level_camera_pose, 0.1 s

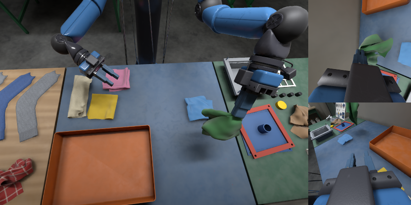R -141 500 308, 81 37 -44, -48 -1 -88, 29. L 263 361 126, -19 71 -68, 6 70 71, 2. Base. Camera 704, 5 92 39, 100 -6 0
R465625327581537456452499412029 L566590282481571432506570571002 B500500500

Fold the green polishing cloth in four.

L558587284478571433506570571000
